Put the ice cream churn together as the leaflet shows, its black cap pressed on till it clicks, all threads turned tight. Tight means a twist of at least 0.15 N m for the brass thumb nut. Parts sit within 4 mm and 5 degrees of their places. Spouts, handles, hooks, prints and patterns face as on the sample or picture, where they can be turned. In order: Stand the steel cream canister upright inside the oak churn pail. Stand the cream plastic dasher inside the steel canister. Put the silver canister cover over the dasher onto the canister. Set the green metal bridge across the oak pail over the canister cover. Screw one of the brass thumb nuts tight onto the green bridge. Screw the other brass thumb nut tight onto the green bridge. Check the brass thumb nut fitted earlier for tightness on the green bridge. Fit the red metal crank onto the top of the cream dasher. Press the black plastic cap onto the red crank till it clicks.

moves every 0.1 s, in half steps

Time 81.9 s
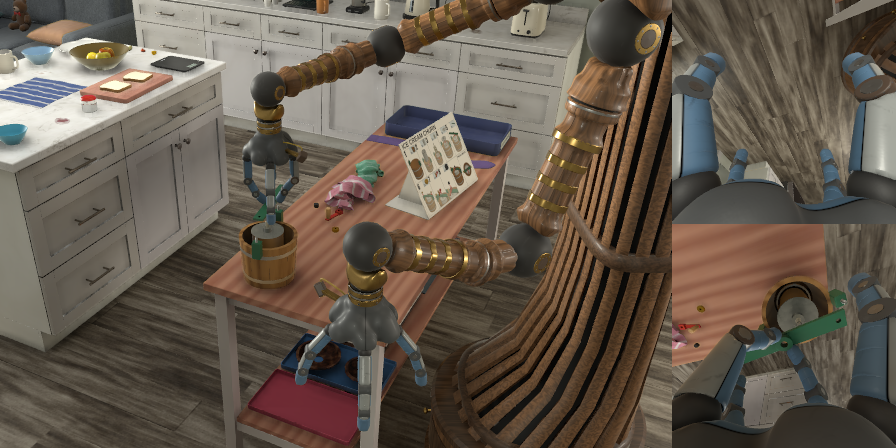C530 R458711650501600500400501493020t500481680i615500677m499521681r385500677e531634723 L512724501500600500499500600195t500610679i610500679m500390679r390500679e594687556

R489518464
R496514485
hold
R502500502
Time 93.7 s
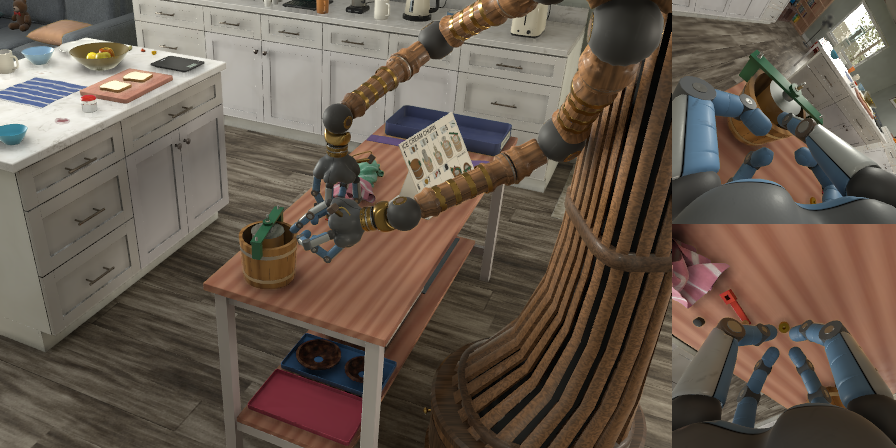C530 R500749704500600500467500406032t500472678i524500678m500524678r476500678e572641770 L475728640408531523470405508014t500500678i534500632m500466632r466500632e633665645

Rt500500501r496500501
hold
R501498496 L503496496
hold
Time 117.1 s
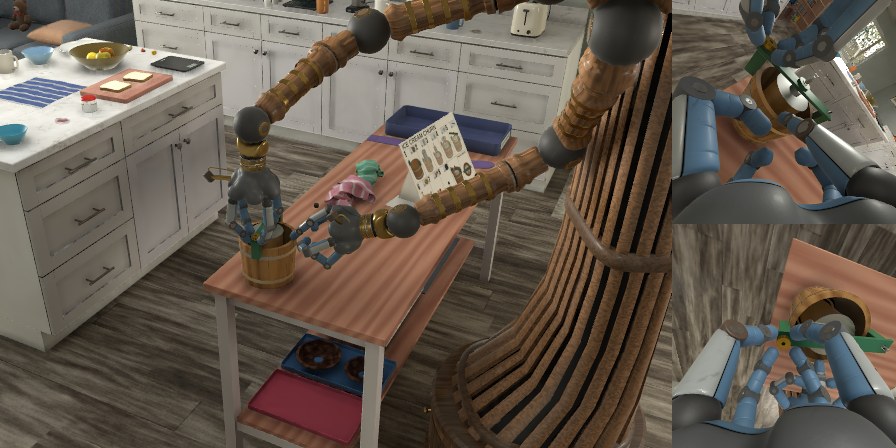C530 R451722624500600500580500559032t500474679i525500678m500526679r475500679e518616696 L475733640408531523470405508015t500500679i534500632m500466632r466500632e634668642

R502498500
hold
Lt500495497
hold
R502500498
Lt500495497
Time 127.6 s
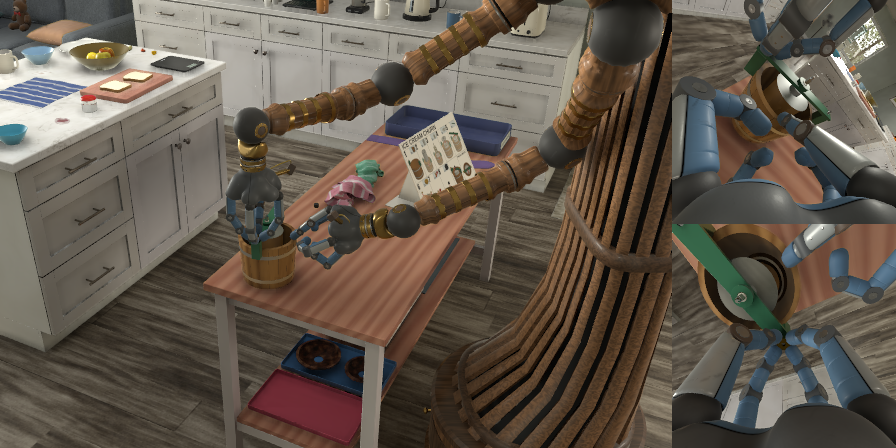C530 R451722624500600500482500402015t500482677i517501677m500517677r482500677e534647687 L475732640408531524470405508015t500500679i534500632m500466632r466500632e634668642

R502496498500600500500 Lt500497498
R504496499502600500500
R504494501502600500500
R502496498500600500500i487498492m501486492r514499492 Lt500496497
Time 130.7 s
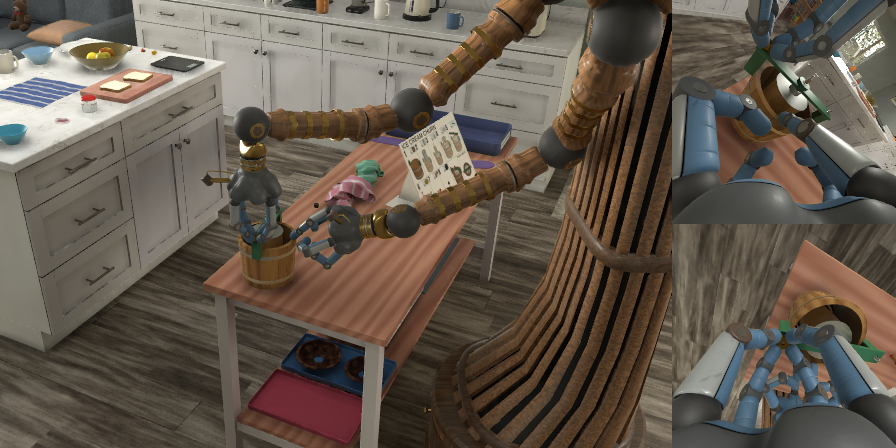C530 R451722624500600500570500571015t500481677i517500677m500516677r482499677e546657669 L475732640408531523470405508015t500500679i534500632m500466632r466500632e634668642

R502494498500496500500t500501500i499500500m500499500r501500500
R502494500500492500500t500499500i501500500m500501500r499500500
R502496500500484500500t500497500i502500500m500502500r498500500
R502498500500466500500t500497500i503500500m500503500r497500500
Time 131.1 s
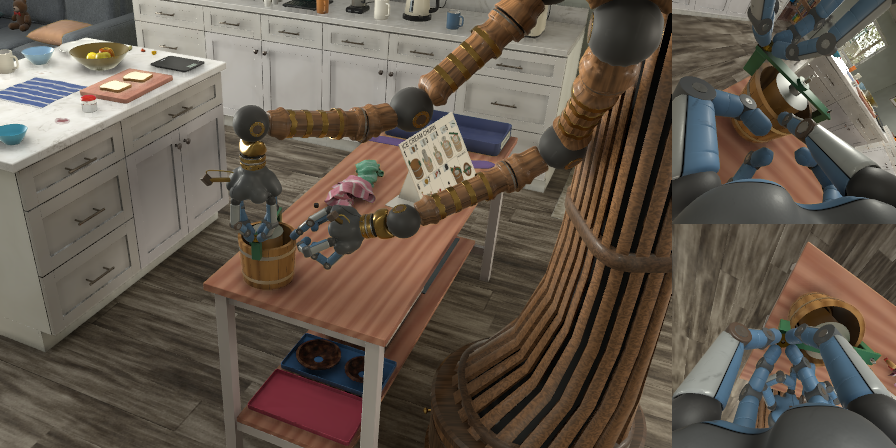C530 R451721624500600500565500576016t500481677i517499677m500517677r481499677e545657669 L475732640408531523470405508015t500500679i534500632m500466632r466500632e633668642

R502500500502444500500t500496501i506500501m500506501r495500501
R502500498502424500500t500496501i506501501m500506501r495501501
R502498498502410498500i505501502m500506502r496501501
R502498500502404498500t500498500i504501501r497501500e481484517
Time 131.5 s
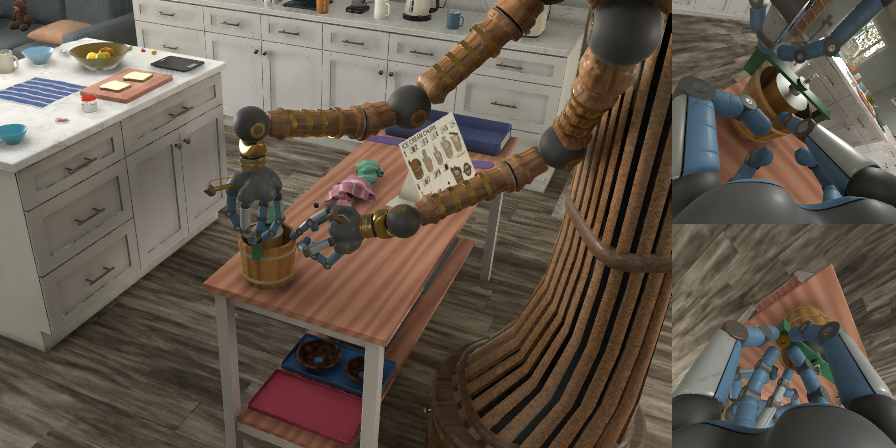C530 R451721624500600501516499599027t500476678i523500678m500523678r476500678e544656671 L475732640408531523470405508015t500500679i534500632m500466632r466500632e633668642

R502500498503402496500t500499501i502500501m500503501r498500501
R502500498503402496500
R502498498503402494500i501500500
R502498500503402494500t500499500
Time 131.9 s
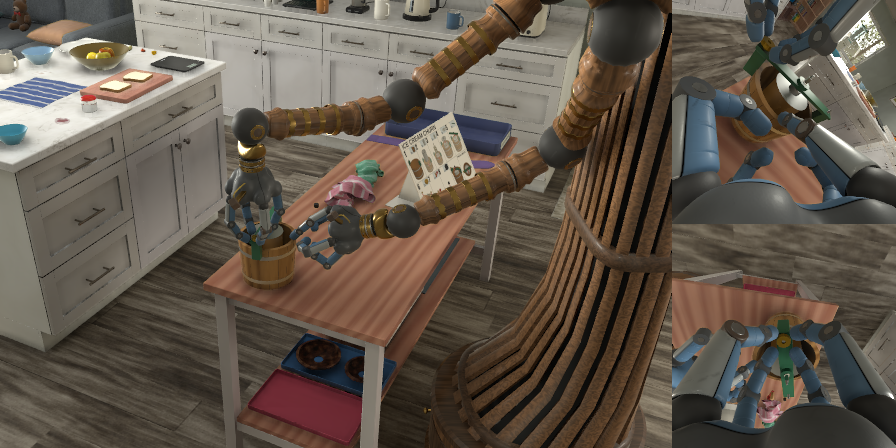C530 R451722624501600504444497583031t500475679i525500679m500526679r474500679e541653674 L475732640408531523470405508015t500500679i534500632m500466632r466500632e633668642

R502498500503402494500
R502500498503402492500
R502500498503404492500e479476507
R502498498502404490500 Lt500495497
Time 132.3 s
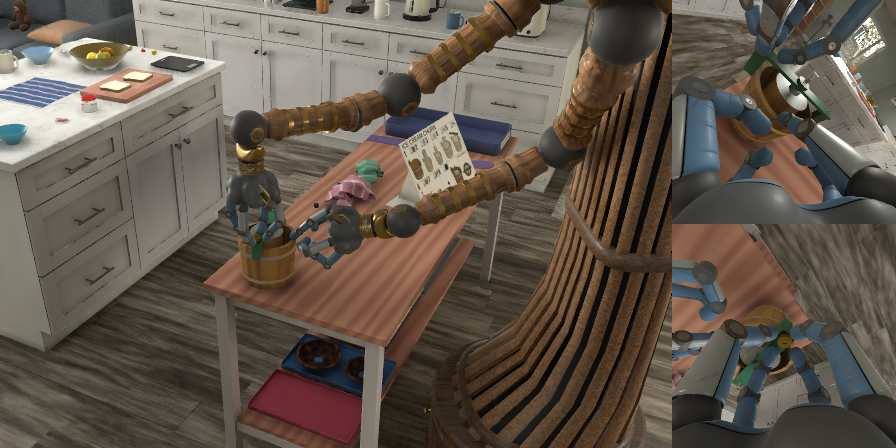C530 R451722624502600508403500523032t500474679i526500679m500526679r474500679e538650676 L475732640408531523470405508015t500500679i534500632m500466632r466500632e633668642

R500496500502404490500
R502498498500402490500
R502498498500402490500
R502498498500404490500
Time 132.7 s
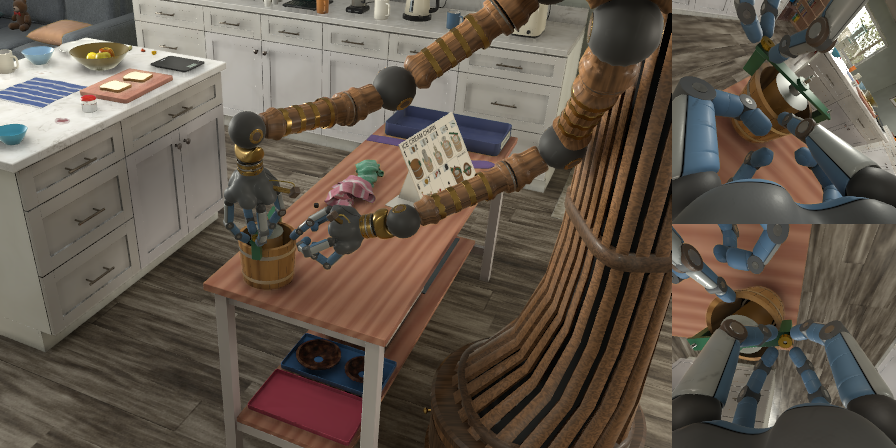C530 R451722624502599510413507451032t500474679i526500679m500526679r474500679e535646677 L475732640408531523470405508015t500500679i534500632m500466632r466500632e633668642

R502500498500404490500
R502500500498402490500e484480510
R502498500497410491500
R502498500499446494500
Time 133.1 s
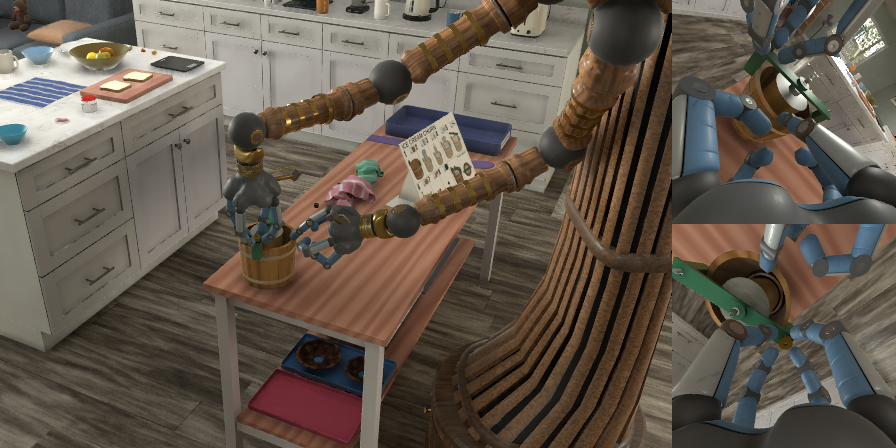C530 R451722624502599510468511406032t500474679i526500679m500526679r474500679e532643680 L475732640408531523470405508015t500500679i534500632m500466632r466500632e633668642

R502498498498482498500
hold
R502498500500500500500
hold
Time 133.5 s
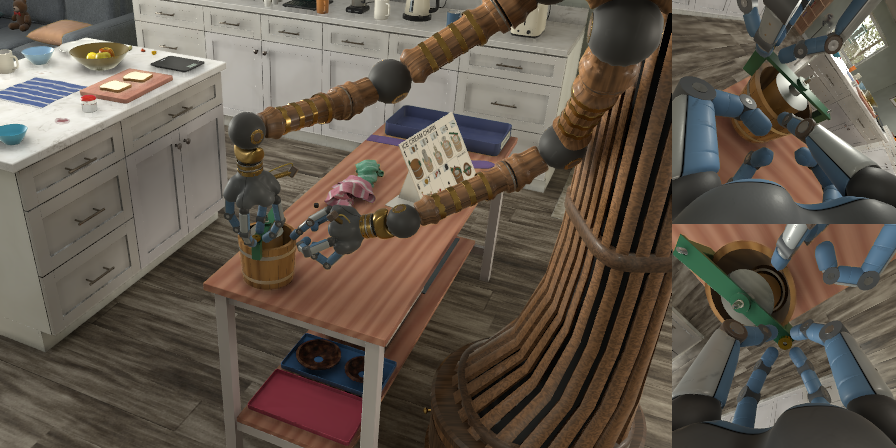C530 R451722624503599510476510403032t500474679i526500679m500526679r474500679e532643680 L475732640408531523470405508015t500500679i534500632m500466632r466500632e634668642

Lt500496498
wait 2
R502500498
R504502499
hold
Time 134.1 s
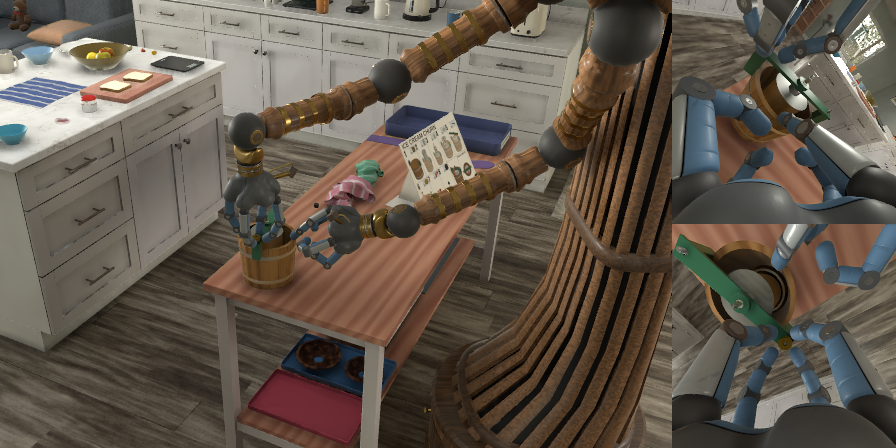C530 R451723624503599510476510403032t500474679i526500679m500526679r474500679e532643680 L475732640408531523470405508015t500500679i534500632m500466632r466500632e634668642

hold
hold
Rt500505500i495500500m500495500r506500500
hold
Rt500505500m500495500r506500499
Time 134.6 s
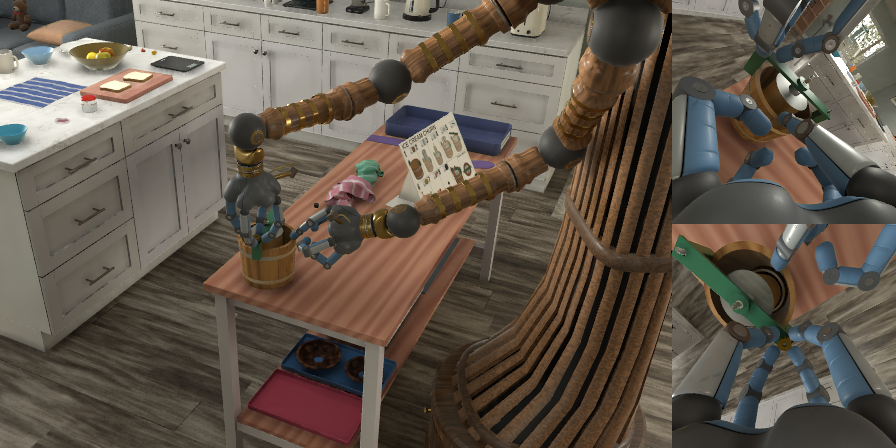C530 R451723624503599510476510403024t500478679i522500679m500522679r479500680e532643680 L475732640408531523470405508015t500500679i534500632m500466632r466500632e634668642

Rt500505500i495500500m500495500r507500499
Rt500505500i495500500m500495500r506500500
Rt500505500i495500500m500500499r501500500
Rt500501499i498500499m500497498r503500498 Lt500496497
Rt500506496i491500494m500489494r511500493
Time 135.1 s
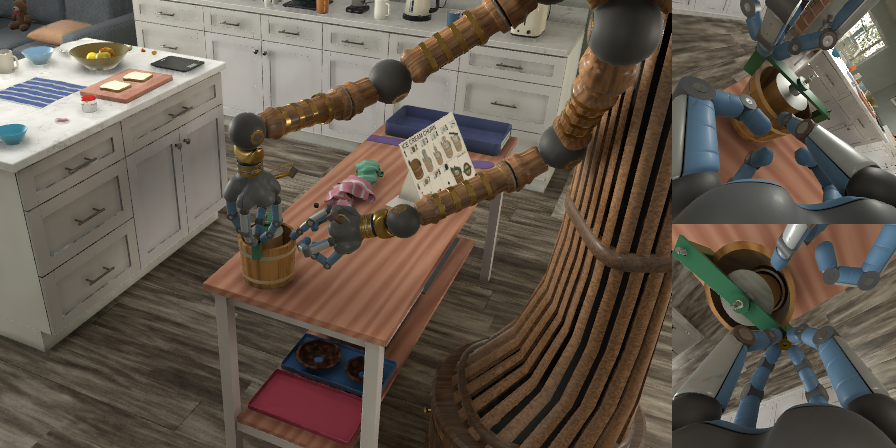C530 R451723624503599510476510403019t500482680i519500680m500521679r481500680e532643680 L475732640408531523470405508015t500500679i534500632m500466632r466500632e634668642

Rt500511493i484500490m500481490r519500489
Rm500482491r518501490 Lt500496498
Rt500510495r517501491
Rm499484492
Ri485501492
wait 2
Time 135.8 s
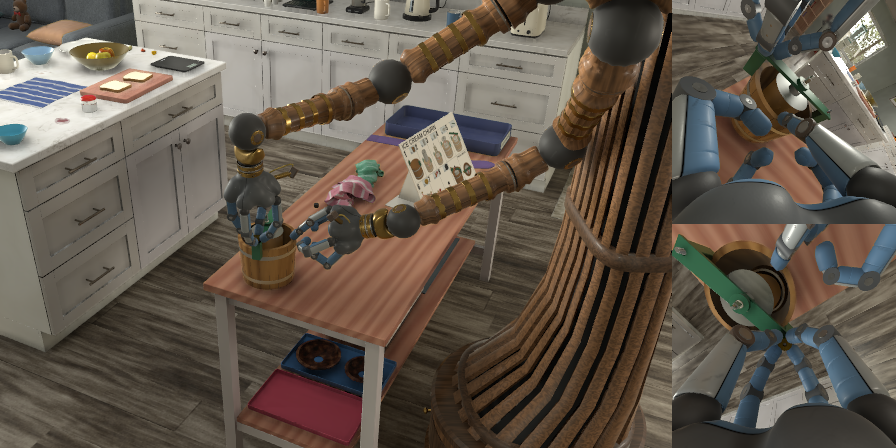C530 R451723624503599510476510403016t500484678i518500678m500519679r483499679e532643680 L475732640408531523470405508015t500500679i534500632m500466632r466500632e634668642

R502498498502510502500
R502498498502522502500
R502498498502532502500
R502498498501542504500
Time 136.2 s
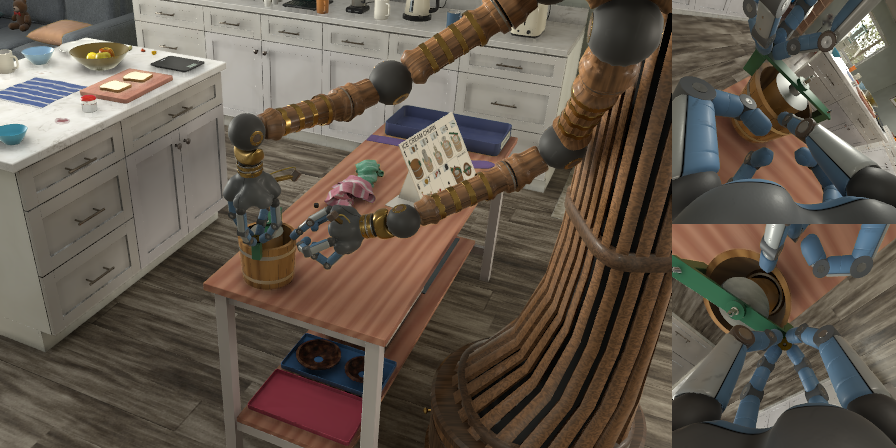C530 R451723624503599510458511410016t500483678i518499678m500519679r483499679e533643679 L475732640408531523470405508015t500500679i534500632m500466632r466500632e634668642

R502498498501552506500t500510494i484502491m499482490r517502490
R502498498501560506500t500512493i482502490m499480489r519502489
R502498498501564506500t500510494i485504491m498484491r516500491
R502498498503566507500i483506491m497483491r518497490
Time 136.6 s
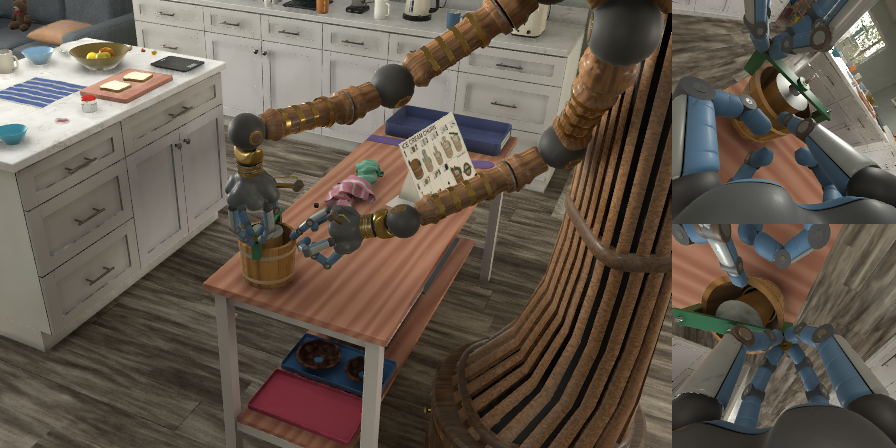C530 R451723624503599510426509433015t500484678i518496678m503519679r483503678e534645677 L475732640408531523470405508015t500500679i534500632m500466632r466500632e633668642

R502498498503564507500t500508495i485508491m494484491r515496491 Lt500495497
R502498498501562508500t500509495i484510491m492482490r517495491
R502498498501548506500t500510494i482513489m490480489r519494489
R502498498501530504500t500511494i481516489m487478488r522493487
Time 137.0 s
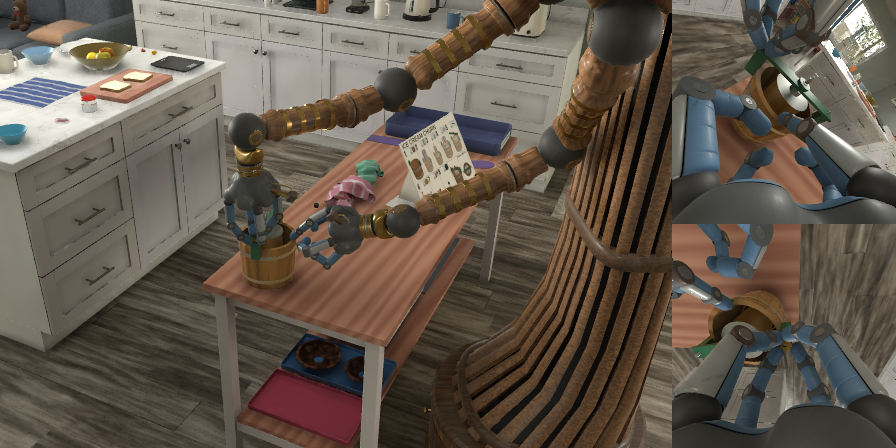C530 R451723624503599510404505473014t500486677i516493677m507520679r482503679e535647676 L475732640408531523470405508015t500500679i534500632m500466632r466500632e633668642

R500498498502524502500t500512493i481507488m493477486r523497486
R502498500502522502500e493490495
R502498498502522502500
R502498498502526502500i482508489m490479488r524496486
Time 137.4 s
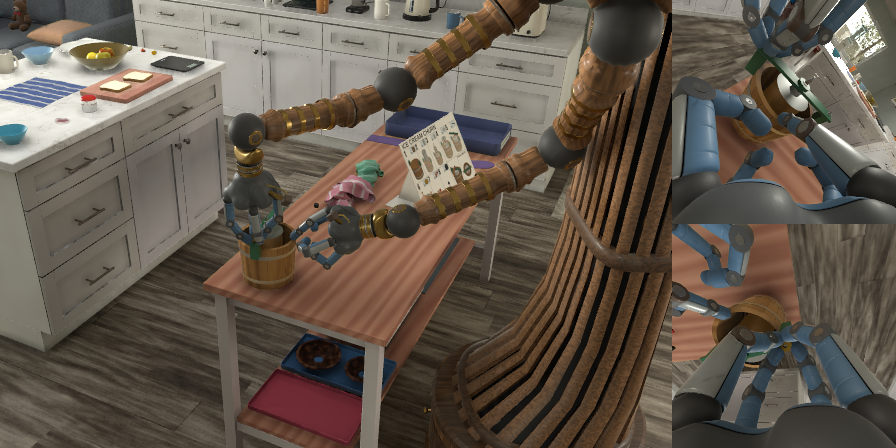C530 R451723624503599510401504489011t500487676i515492677m510518678r482505679e535647676 L475732640408531523470405508015t500500678i534500632m500466632r466500632e633668641

R502498498501540504500m488479488r523494486 Lt500496498
R502498498503556507500
R502496498503564507500i483511489m485480489r523492486
R500496498503564507500m482481489
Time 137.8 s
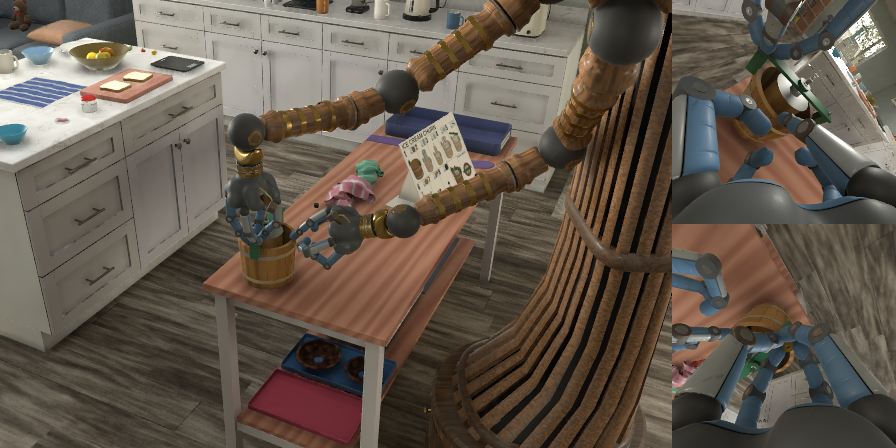C530 R451723624503599510405500530006t500489676i513494676m515515676r483505678e536648674 L475732639408531523470405508015t500500679i534500632m500466632r466500632e633668641

R500496498501548506500i483510490m479481490
R502496500501532504500i484506490m478484491r522492487
R504498501501524504500
R504498501501522504500t500507496i486506492m479487493r521492488
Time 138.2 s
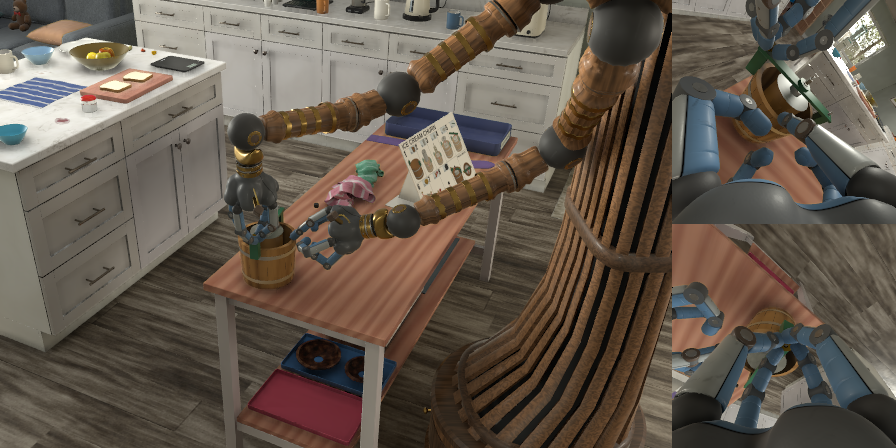C530 R451723624503599510415497553007t500488676i513494676m513515677r483504679e537648672 L475732640408531523470405508015t500500679i534500632m500466632r466500632e634668641

R504498501502522502500t500509494i484506490m479484490r523493486
R504498501502524502500m478484490r524493485
R504498503501540504500t501509494
R504498503501552506500r523494486
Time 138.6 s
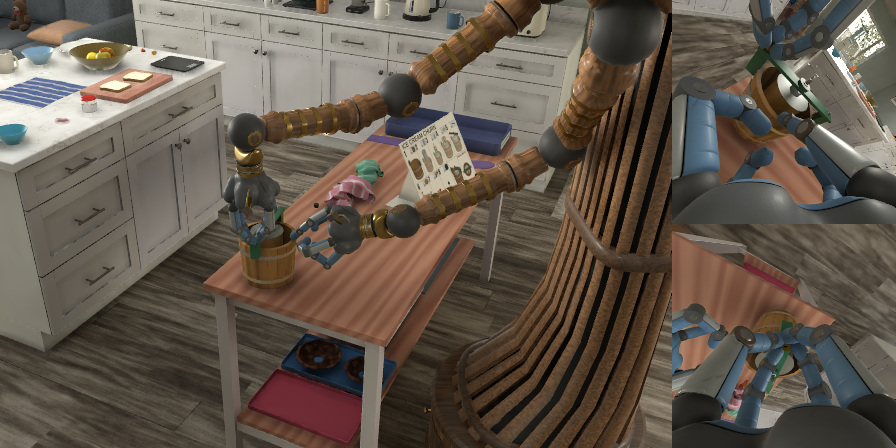C530 R451723624503599510427495569007t500488676i513494676m512515677r483503679e538649671 L475732640408531523470405508015t500500679i534500632m500466632r466500632e634668641

R504498501501546504500t501510494m477485491r524494485
R504498501502532502500
R504498503502524502500 Lt500497498
R504498503500522502500
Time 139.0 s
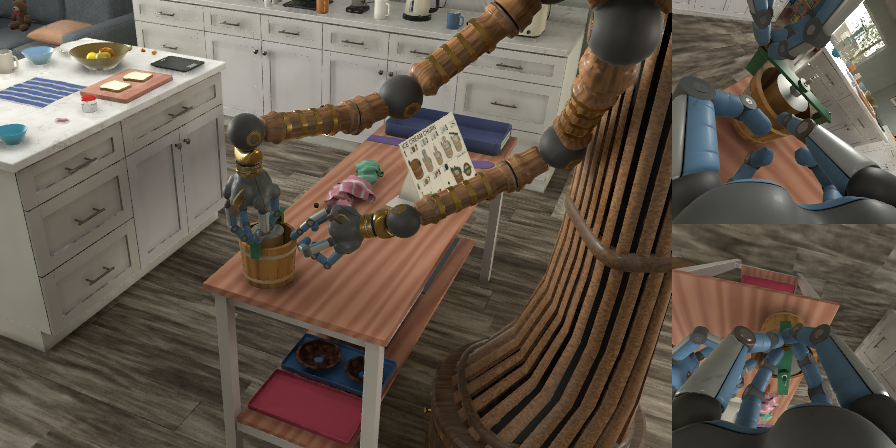C530 R451723624503599510450493586007t500488676i513494676m512515677r483504679e539649670 L475732640408531524470405508014t500500679i534500632m500466632r466500632e634668642

R504498503500522502500e496498501
R504498501502522502500t501510494r524492485
R504498501502522502500
R506498501502522502500
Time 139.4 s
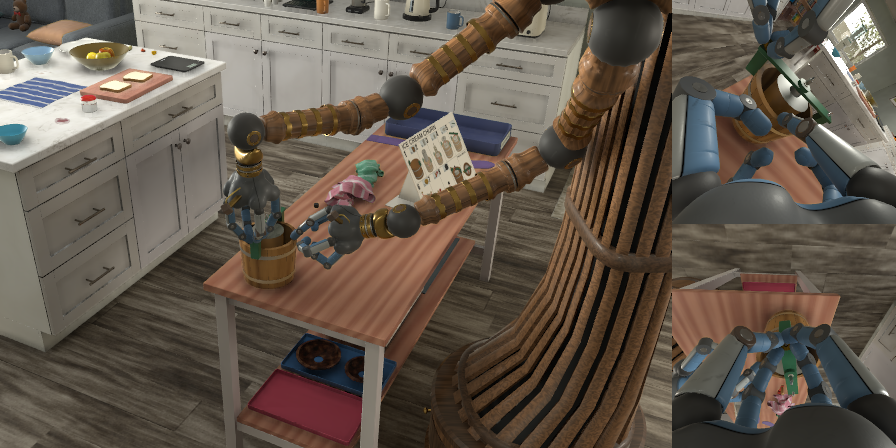C530 R451722624502599510465491593006t500488676i514494676m512514676r483504679e539650670 L475732640408531524470405508014t500500678i534500632m500466632r466500632e634668642

R506500501500522502500t501510494m477486492r525491484
R506500501500522502500t500509495m478488493r526491483
R504500501500524500500r525491484
R504502501502526500500
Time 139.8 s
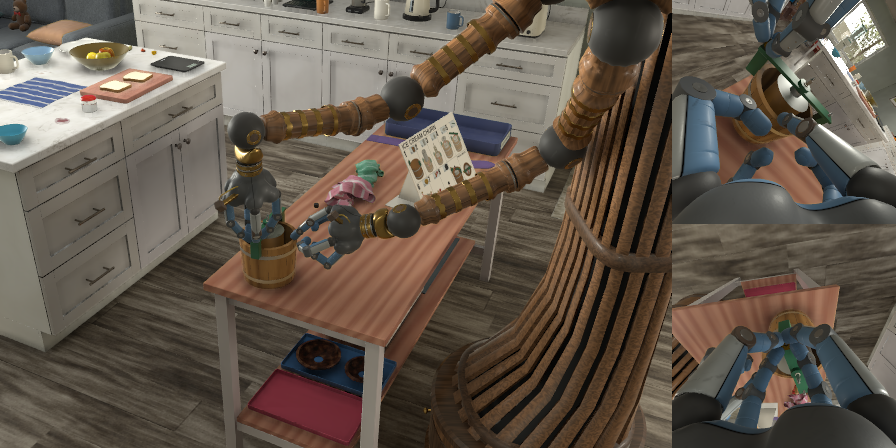C530 R451722624503600510481491598006t500488676i514494676m512514676r483504679e539650669 L475732640408531524470405508014t500500678i534500632m500466632r466500632e634668642

R506502501501540504500
R506502501501554506500m477489494 Lt500498499
R506504501502548502500t500505496i487505492m479489494r517497489
R508506501502532500500t500500499i493503496m487492496r510501495
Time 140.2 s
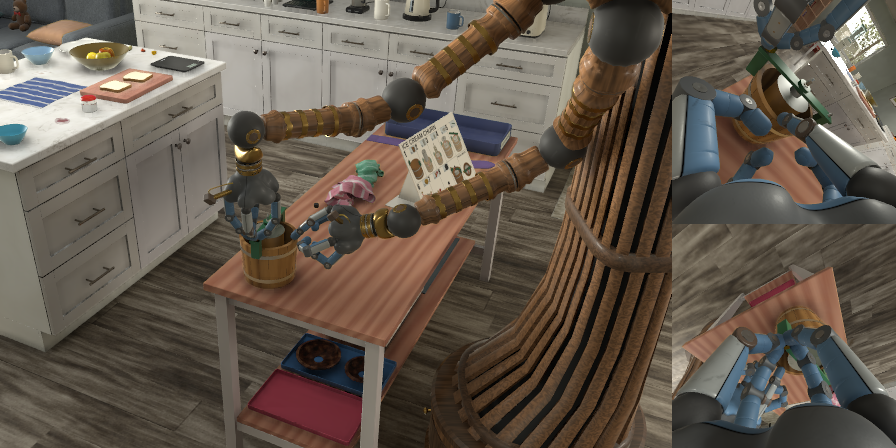C530 R450722624502600510514490599002t500491674i513497676m513513676r487500676e540651668 L475732640408531524470405508014t500500678i534500632m500466632r466500632e634668642

R508506499502524502500t500496502i499503499m487498499r504501498
R506506499502522502500
R502498500500492498500 L502498498
Lt500498499
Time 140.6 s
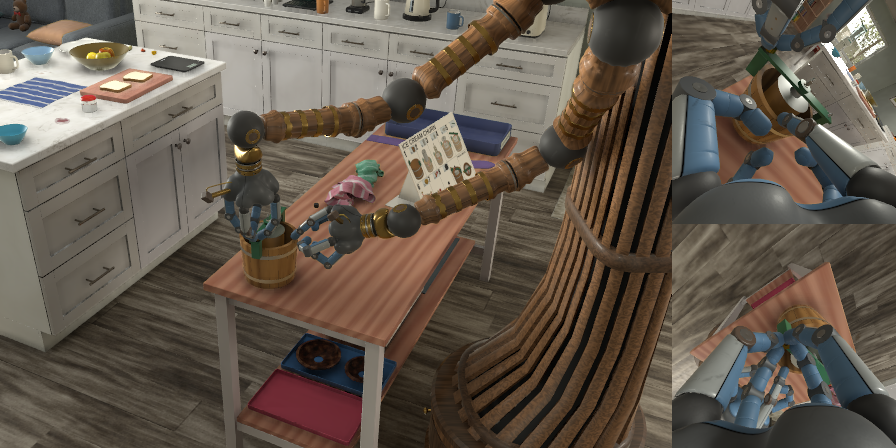C530 R450721624502599510517490598008t500488676i514498676m509515677r486500677e540651667 L475732640408531524470405508014t500500678i534500632m500466632r466500632e634668642

R502500500500494500500i496503499 L500500500
R504502499t500501499i496501498m492494497r507500497
Ri495501498m493492496r508500496
Rt500502499i494501497m493491496r509500496
Rt500499501i499501500m492496498r504500498
Rt500497502i502501502m492498500r502500500 Lt500499500
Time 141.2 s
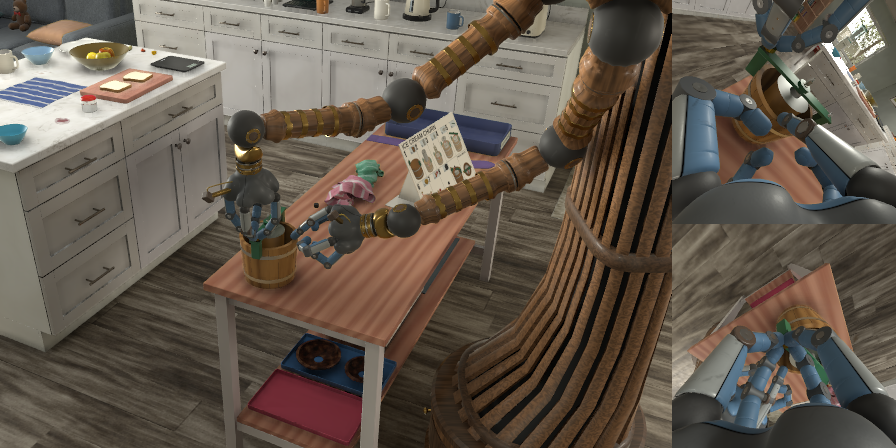C530 R450721624502599510517490598008t500488676i512499676m508516677r486500677e540651667 L475732640408531523470405508014t500500678i534500632m500466632r466500632e634668642

Ri502501501
Rm493498499
Rt500504498i493500496m496490495r509500495 Lt500500499
Rt500509494i486500491m496484490r516500490
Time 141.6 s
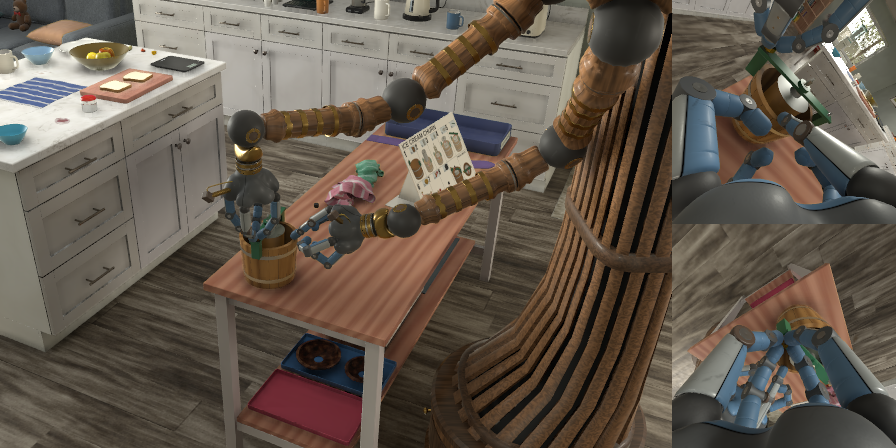C530 R450721624502599510517490598010t500486677i513500676m504516678r486500677e540651667 L475732640408531523470405508015t500500679i534500632m500466632r466500632e634668642

Rt500510495m496483490
Rt500506497i490500494m496486492r513501492 Lt500498499
Rt500499501i499500499m496495497r504501497
Rt500496502i502500501m496499499r501501499
hold
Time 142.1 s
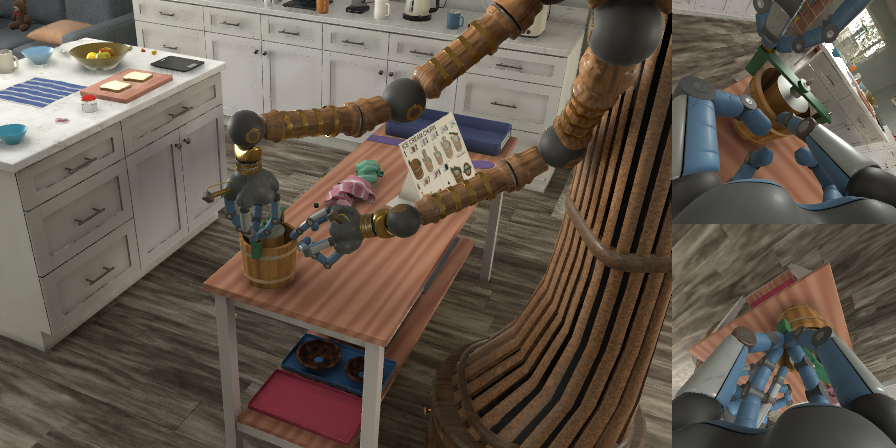C530 R450721624502599510518490598008t500487677i513500676m504516677r486499677e540651667 L475732640408531523470405508015t500500679i534500632m500466632r466500632e634668642

R502498500500500500500t500503498i495500497m496491495r509501495
Rt500509494i486500491m496483490r516501490
Rt500511493i484500490m498481489r519501489
R502498498 Lt500498499
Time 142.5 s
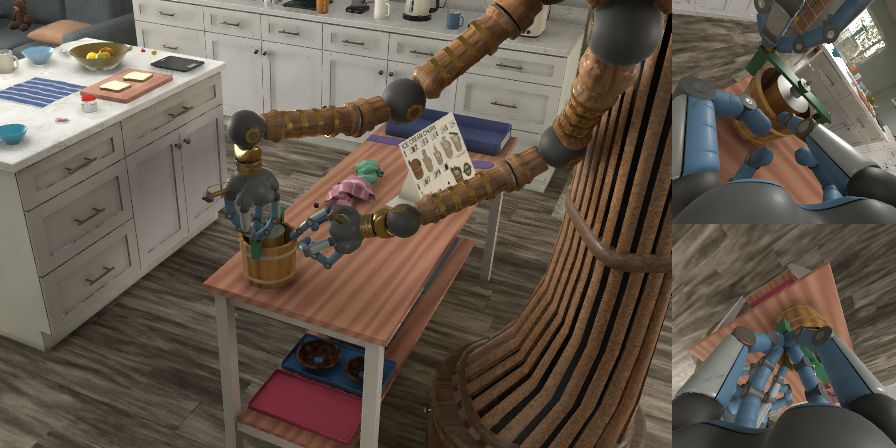C530 R450721624502599510518490598006t500489675i512499675m502515677r487499677e540651667 L475732640408531523470405508015t500500679i534500632m500466632r466500632e634668642

R502498500
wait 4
R502500498t500506496i487501492m498484490r516502490
R503502496500496500500t500498499i497502497m498494495r505502495 Lt500497499
Rt500488503i509502502m498506500r492502500
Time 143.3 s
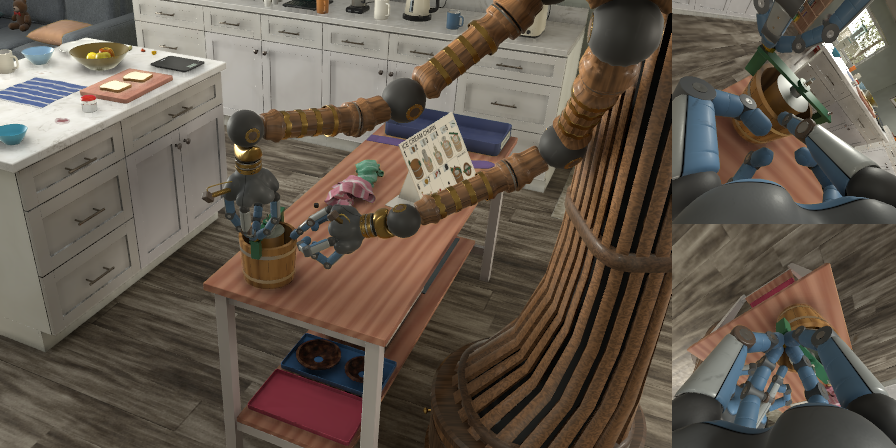C530 R450721624503599510516490598008t500487675i513499675m502515677r486498676e540650667 L475732640408531523470405508015t500500679i534500632m500466632r466500632e634668642

R504502499500494500500t500485504i514501504m498511502r487502503 L502502498
R504500501500490500500i514501505m498513503r485502504 Lt500499499
R504500503498482498500i508499502m499509502r491500502 Lt500496498
R504498503499450494500r497500500 Lt500497498
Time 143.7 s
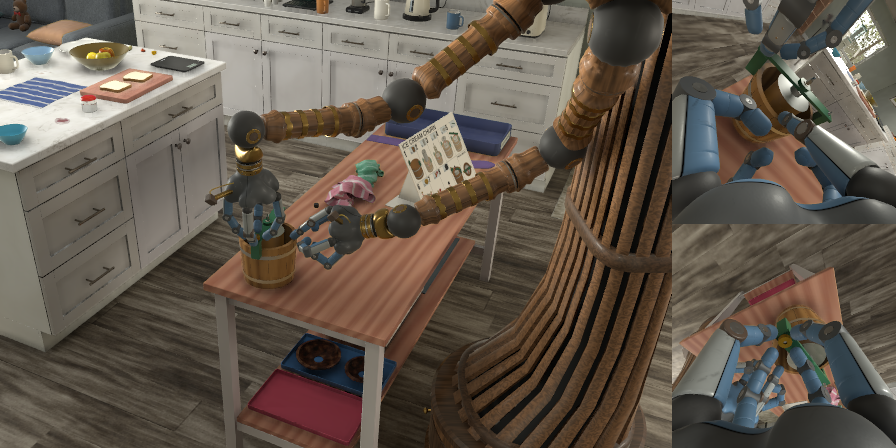C530 R451722624503599510503490599033t500474679i526500679m500527679r473500679e540651668 L475733640408531523470405508016t500501680i534500632m500466632r466500632e634668642

R504498503499418492500m499500500 Lt500497498
R502500502498404490500m500499500 Lt500499499
R502502502498400490500 Lt500497498
R502502500498400490500 Lt500496498
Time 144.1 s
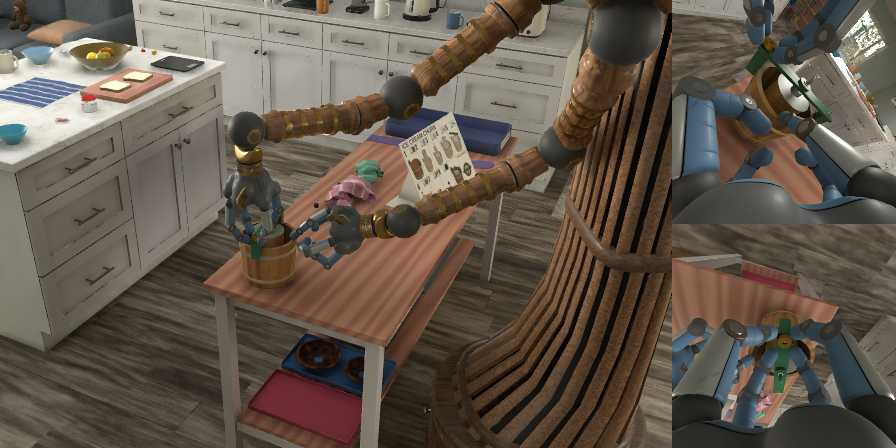C530 R451722625503599510443493582033t500473679i526500679m500526679r473500679e539650670 L475733640408531523470405508016t500502680i534500632m500466632r466500632e634668642

R502504500498402490500
R502504498496400489500e483484516 Lt500496497
R502502498498408490500 Lt500496497
R502500502499444494500
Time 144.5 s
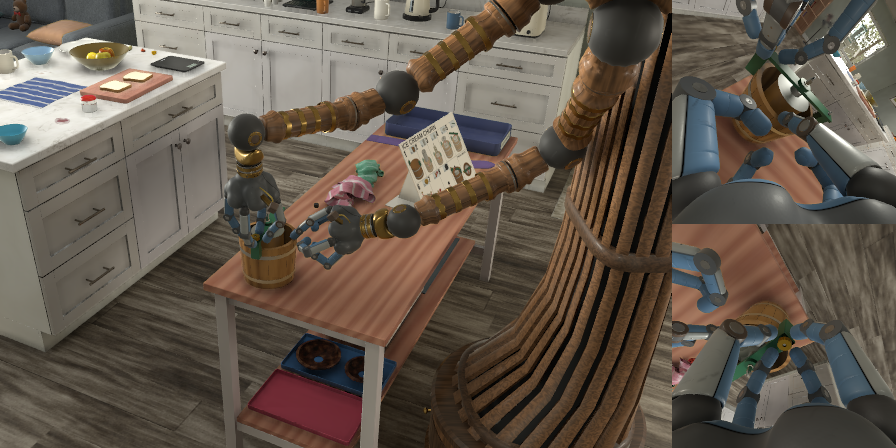C530 R451723625503599511401501517033t500473679i526500679m500526679r473500679e537648674 L475733640408531523470405508016t500501679i534500632m500466632r466500632e634668642

R502498500498480498500 Lt500495498
Lt500495497
hold
Rt500503499i498500500m500498500r502500500 Lt500495497
Rt500506499i495500500m500495500r504500500
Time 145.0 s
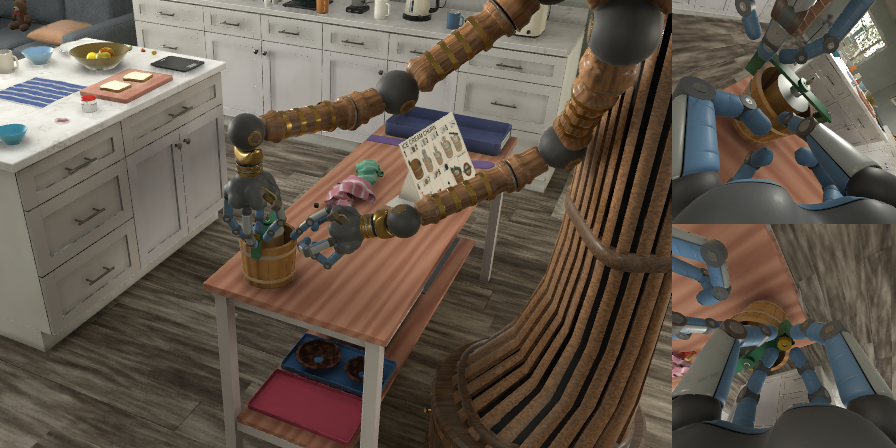C530 R451723625503599510401502513032t500474679i526500679m500526679r474500678e536648674 L475733640408531523470405508015t500501679i534500632m500466632r466500632e634668642

R502498498t500505500 Lt500494497
Rt500504500i495500500m500495500r504500500
Rt500504500i495500500m500495500r504500500
Rt500505500i495500500m500495500r504500500
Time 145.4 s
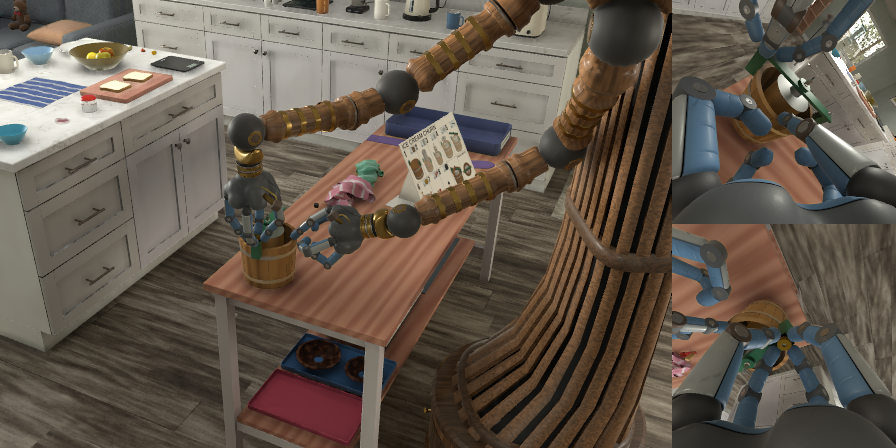C530 R451723625503599510401501513020t500480679i521500679m500520679r478500679e536648674 L475732640408531523470405508015t500500679i534500632m500466632r466500632e634668642

Ri495500500m500495500r505500500
Rt500499500i497500499m500500499r505500500
Rt500499500i500500499m500500499r502500500
Rt500507497i491500495m500490495r507500496
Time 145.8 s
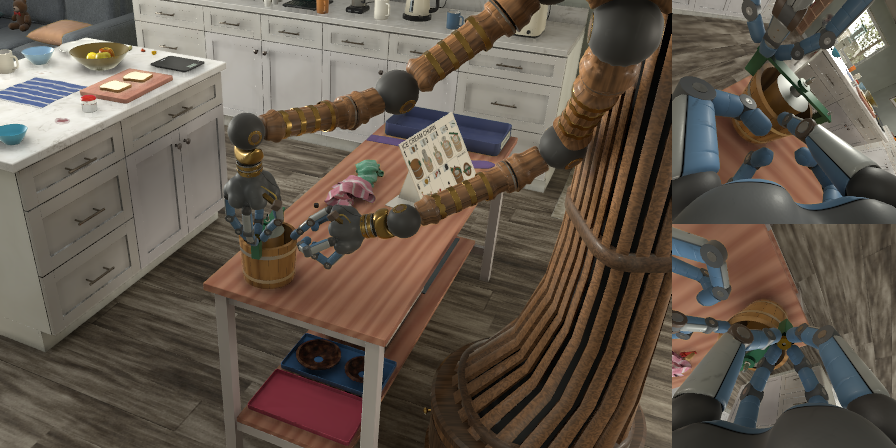C530 R451723625503599510401501513019t500481679i519500679m500520679r481500679e536648674 L475732640408531523470405508015t500500679i534500632m500466632r466500632e634668642

Rt500513494i482500491m500481491r515500491
Rt500516491i476500486m500476486r521500486 Lt500495498
Rr521500487
hold
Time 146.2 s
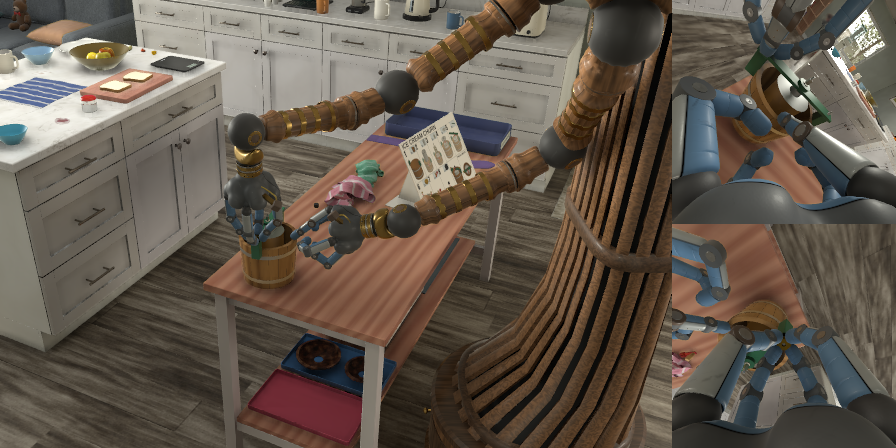C530 R451723625503599510401501514014t500484678i517500679m499517679r483500678e536648674 L475732640408531524470405508015t500500679i534500632m500466632r466500632e634668642

Rr520501488
Lt500496497
hold
R502500500500502500500 Lt500498498
R502500500500510500500 Lt500496497
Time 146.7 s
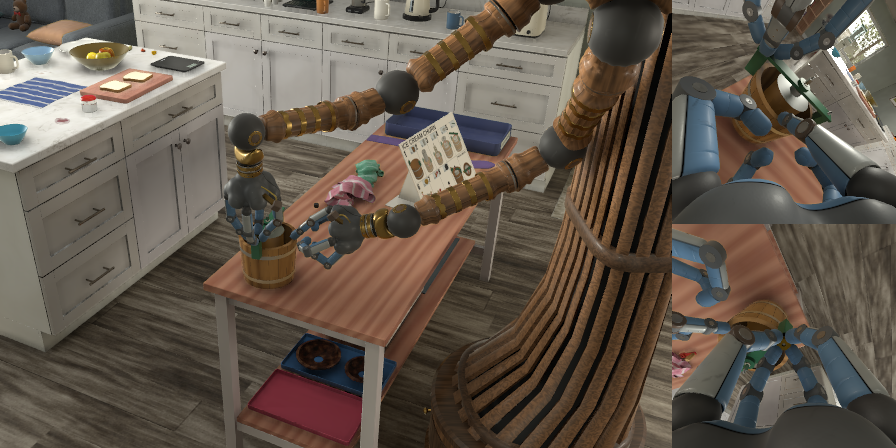C530 R451723625503599510401501514014t500483678i517500678m499517679r483500678e537648674 L475733640408531524470405508015t500500679i534500632m500466632r466500632e634668642

R502500500502518500500
R502500500502522502500
R502500500502520502500
R502500498500512500500
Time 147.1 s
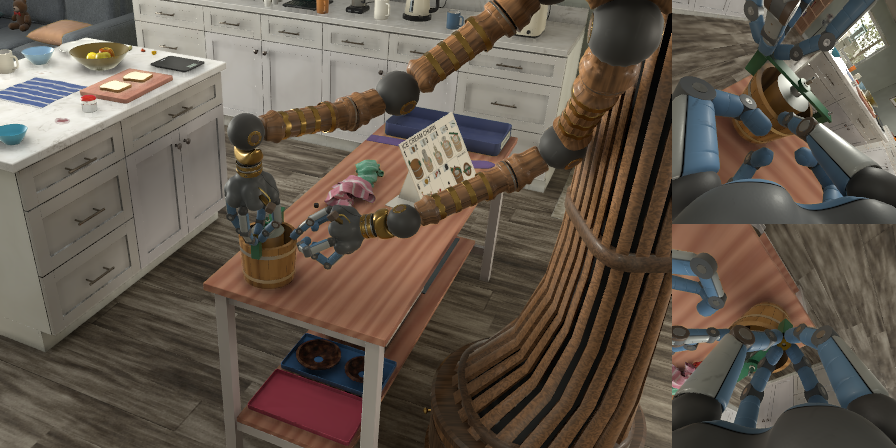C530 R451723625503599510404500529013t500484678i517498679m501517678r483501678e537648673 L475733640408531524470405508015t500501679i534500632m500466632r466500632e634668642

R502500498500504500500i478503487m498478487r519498489 Lt500495497
hold
hold
R502500498502510500500 Lt500494497
